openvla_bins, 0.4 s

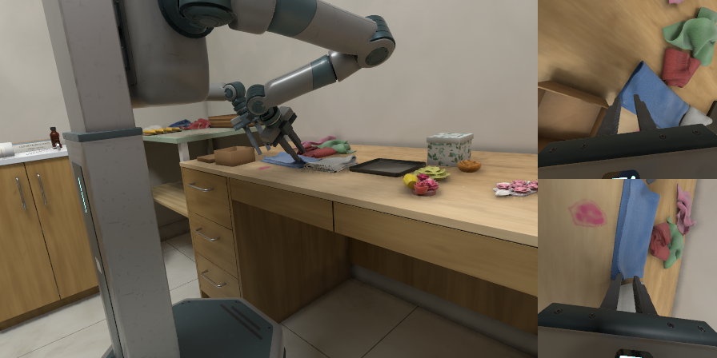R 104 -88 1110, 53 56 64, 55 -80 25, 26. L -21 -120 1311, 45 88 15, 87 -40 -28, 30. Base. Camera 962, -9 -97 -23

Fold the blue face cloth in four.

122 115 121 128 129 128 58 122 113 129 129 129 129 66 128 128 128
